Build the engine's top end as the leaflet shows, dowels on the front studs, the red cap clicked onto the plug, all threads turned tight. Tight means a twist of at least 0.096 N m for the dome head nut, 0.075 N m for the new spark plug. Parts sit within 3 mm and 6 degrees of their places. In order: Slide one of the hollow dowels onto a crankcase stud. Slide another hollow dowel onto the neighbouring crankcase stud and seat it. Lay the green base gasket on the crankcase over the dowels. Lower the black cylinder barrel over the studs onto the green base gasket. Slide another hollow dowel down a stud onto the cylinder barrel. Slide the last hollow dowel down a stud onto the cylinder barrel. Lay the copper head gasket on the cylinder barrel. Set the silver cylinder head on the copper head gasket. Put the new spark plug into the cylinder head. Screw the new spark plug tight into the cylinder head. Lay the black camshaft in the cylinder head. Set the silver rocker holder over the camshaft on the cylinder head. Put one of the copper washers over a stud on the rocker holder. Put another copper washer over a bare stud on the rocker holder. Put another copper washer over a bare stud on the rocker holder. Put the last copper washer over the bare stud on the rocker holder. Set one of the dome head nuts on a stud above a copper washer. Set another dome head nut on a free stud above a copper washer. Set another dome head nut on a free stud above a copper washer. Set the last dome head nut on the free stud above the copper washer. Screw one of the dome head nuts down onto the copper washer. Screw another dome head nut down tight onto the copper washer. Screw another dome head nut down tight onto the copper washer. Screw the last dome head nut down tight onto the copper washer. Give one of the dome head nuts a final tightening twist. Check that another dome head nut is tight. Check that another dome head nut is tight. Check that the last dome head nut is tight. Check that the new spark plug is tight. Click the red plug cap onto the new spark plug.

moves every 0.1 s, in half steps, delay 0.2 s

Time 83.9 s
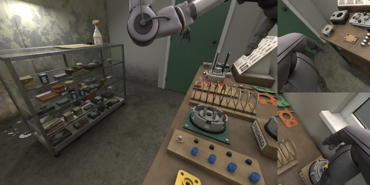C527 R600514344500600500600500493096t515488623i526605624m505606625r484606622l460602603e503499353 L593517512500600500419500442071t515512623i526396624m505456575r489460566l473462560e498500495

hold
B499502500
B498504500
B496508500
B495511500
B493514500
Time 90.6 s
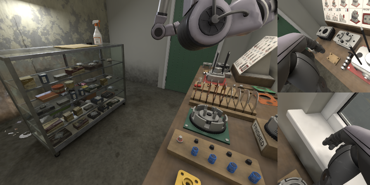C527 R634514320500600500600500493096t515488623i526605624m505606625r484606622l460602603e536499329 L627517487500600500419500442071t515512623i526396624m505456575r489460566l473462560e532500470

R494502498502498500500 L502500498500504500500
R488504494504494502500 L506498496500508500500
R476506487506490504500 L512498492500514500500
R469508481508486504500 L520498489500520500500
R461510479510484504500 L524496485500528500500
R463508481510484504500 L529494481500534500500
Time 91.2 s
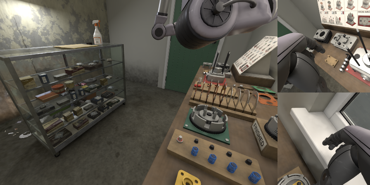C527 R629516317498600504600502501096t515488623i526605624m505606625r484606622l460602603e530494315 L630517486500600500413500451071t515512623i526396624m505456575r489460566l473462560e534500471

R472506487508488504500 L539492479500542500500
R484502494506494502500 L543494475500544500500
R494502498 L541494479500542500500
R498500498 L533494481500538500500
L526494485500532498500
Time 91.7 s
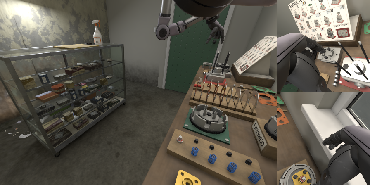C527 R623517315494599509599505510096t515488623i526605624m505606625r484606622l460602603e522481297 L640515480499600500401499486071t515512623i526396624m505456575r489460566l473462560e542500477

L520496489498524498500
L514498490498516500500
L510498494500510500500
hold
hold
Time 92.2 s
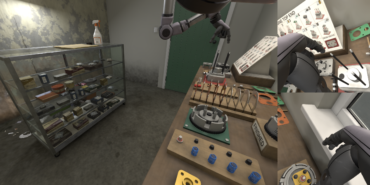C527 R623517315494599509599505509096t515488623i526605624m505606625r484606622l460602603e521481297 L645514477500600500400500506071t515512623i526396624m505456575r489460566l473462560e547499481

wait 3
Rm500493500r500499500
Rm500467494r502480500l502492504
Rm500445473r504448487l508464505
Ri500499500m500449457r505438457l512440485
Rm500472461r503459448l510447458
